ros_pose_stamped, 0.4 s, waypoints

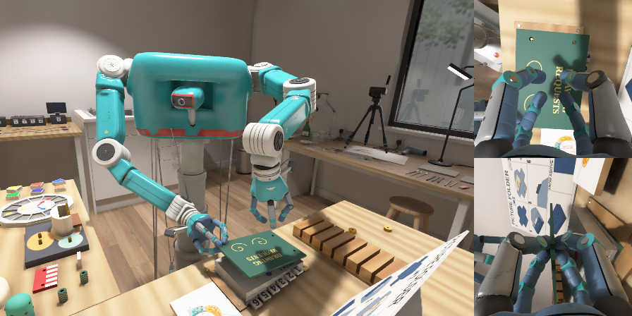R 531 57 78, 88 48 -3, -33 55 -77, 6, tips 0 -10 120, 9 0 119, 0 9 119, -10 0 119. L 542 182 155, -14 23 -96, 26 95 19, 26, tips 0 20 123, 20 0 123, 0 -20 123, -20 0 123. Base. Camera 1086 -28 477, -94 20 -29, 19 98 5
right_pose: {position: {x: 0.5307, y: 0.0572, z: 0.0782}, orientation: {x: -0.458, y: 0.554, z: -0.132, w: 0.683}}
right_gripper: {position: 0.0056}
right_thumb: {thumb_x: 0.0000, thumb_y: -0.0096, thumb_z: 0.1199}
right_index: {index_x: 0.0087, index_y: 0.0000, index_z: 0.1192}
right_middle: {middle_x: 0.0000, middle_y: 0.0094, middle_z: 0.1192}
right_ring: {ring_x: -0.0101, ring_y: 0.0000, ring_z: 0.1194}
left_pose: {position: {x: 0.5418, y: 0.1824, z: 0.1548}, orientation: {x: -0.121, y: -0.984, z: -0.106, w: 0.082}}
left_gripper: {position: 0.0264}
left_thumb: {thumb_x: 0.0000, thumb_y: 0.0202, thumb_z: 0.1234}
left_index: {index_x: 0.0202, index_y: 0.0000, index_z: 0.1228}
left_middle: {middle_x: 0.0000, middle_y: -0.0196, middle_z: 0.1232}
left_ring: {ring_x: -0.0197, ring_y: 0.0000, ring_z: 0.1234}
base: {forward: 0.0000, left: 0.0000, turn_left: 0.000}

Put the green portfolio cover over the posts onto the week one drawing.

right_pose: {position: {x: 0.5305, y: 0.0565, z: 0.0757}, orientation: {x: -0.457, y: 0.555, z: -0.131, w: 0.683}}
right_gripper: {position: 0.0000}
right_thumb: {thumb_x: 0.0000, thumb_y: 0.0050, thumb_z: 0.1100}
right_index: {index_x: -0.0143, index_y: 0.0030, index_z: 0.1012}
right_middle: {middle_x: -0.0010, middle_y: -0.0136, middle_z: 0.1012}
right_ring: {ring_x: 0.0139, ring_y: 0.0030, ring_z: 0.1004}
left_pose: {position: {x: 0.5418, y: 0.1823, z: 0.1548}, orientation: {x: -0.121, y: -0.984, z: -0.106, w: 0.082}}
left_thumb: {thumb_x: 0.0000, thumb_y: 0.0200, thumb_z: 0.1234}
left_index: {index_x: 0.0202, index_y: 0.0000, index_z: 0.1229}
left_middle: {middle_x: 0.0000, middle_y: -0.0202, middle_z: 0.1239}
left_ring: {ring_x: -0.0204, ring_y: 0.0000, ring_z: 0.1235}
